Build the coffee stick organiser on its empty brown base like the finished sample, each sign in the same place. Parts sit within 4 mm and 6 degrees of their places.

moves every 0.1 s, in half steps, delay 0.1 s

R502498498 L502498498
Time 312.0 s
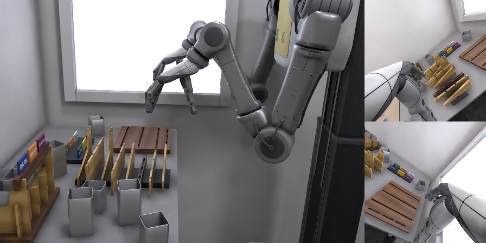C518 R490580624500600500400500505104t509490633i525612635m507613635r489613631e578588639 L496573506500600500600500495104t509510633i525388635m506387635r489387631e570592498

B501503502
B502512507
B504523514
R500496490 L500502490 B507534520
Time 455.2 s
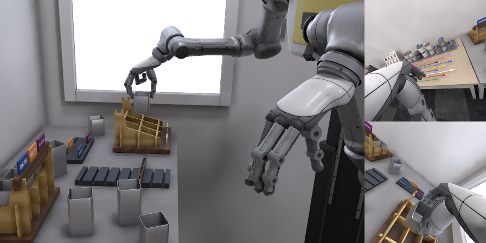C518 R465585592500600507400500499052t513517634i526585636m507585635r488546560e577534602 L543557378500600500584500555104t509510633i525388635m506387635r489387631e608576415

R530506596516500500500t500522496
R528522584514500500500t500522496
R524534570514500502500t500522496
R516542546510500502500t500522496
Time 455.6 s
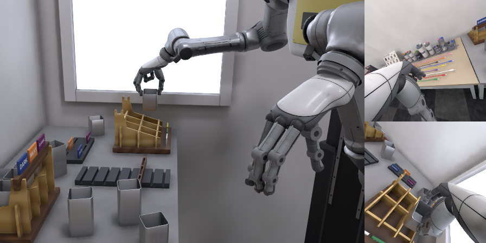C518 R471588613500598518400500498052t513517634i526585636m507585635r488546560e583527605 L543557378500600500584500555104t509510633i525388635m506387635r489387631e608576415

R508540522t499522496
R504522506502500500500t499522496
Rt499522496
Rt499522496
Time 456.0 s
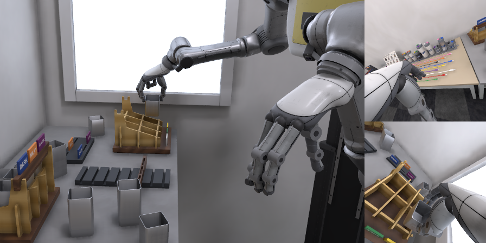C518 R472595618499598521400500498052t513517634i526585636m507585635r488546560e584530603 L543557378500600500584500555104t509510633i525388635m506387635r489387631e608576415

Rt499522496
R502498498t499522496
Rt499522496
R500500500t499522496
R498506502498500498500t499522496
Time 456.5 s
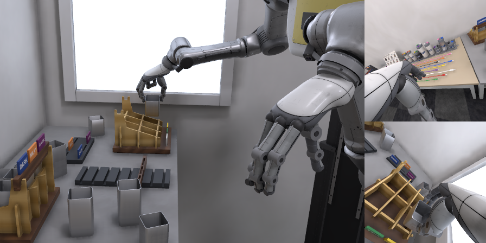C518 R472595617499598521400500498052t513517634i526585636m507585635r488546560e584530603 L543557378500600500584500555104t509510633i525388635m506387635r489387631e608576415

R498512502t499522496
R498514500t499522496
R500514498t499522496
R500512498t499522496
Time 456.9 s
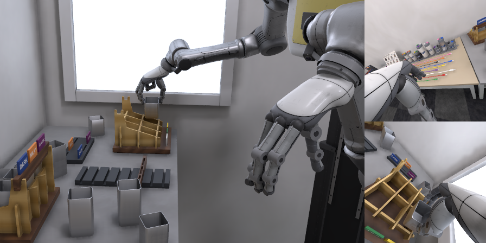C518 R471598618500598520400501498052t513517634i526585636m507585635r488546560e582531603 L543557378500600500584500555104t509510633i525388635m506387635r489387631e608576415

R498508494t499522496
R494504490t499522496
R494504494496500500500t499522496m499489498
R494506502490500500500t499522496
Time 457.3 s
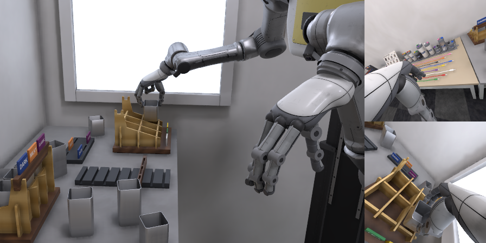C518 R470601617500598520400501498052t513517634i526585636m507585635r488546560e581533602 L543557378500600500584500555104t509510633i525388635m506387635r489387631e608576415

R496510510486500500500t499522496
R500516516480500500500t499522496m500489498
R504520518478500500500t498522496
R504522518480500500500t498522495
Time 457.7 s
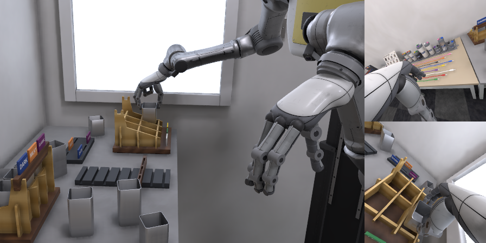C518 R469604618501600509400501498052t513517634i526585636m507585635r488546560e577530604 L543557378500600500584500555104t509510633i525388635m506387635r489387631e608576415

R506524512486500500500t498522495
R506526504t498522495
R504524500t498522496i500489498
R504520500t498522496
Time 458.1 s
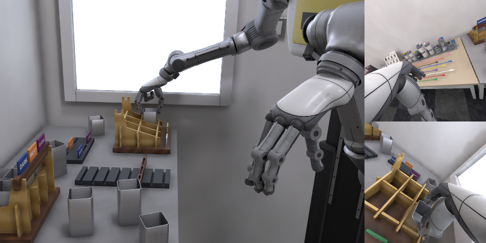C518 R469610621501600499400501498052t513517634i526585636m507585636r488546560e574527607 L543557378500600500584500555104t509510633i525388635m506387635r489387631e608576415

R504512498t498522496
Rt498522496
Rt498523496
Rt498523496
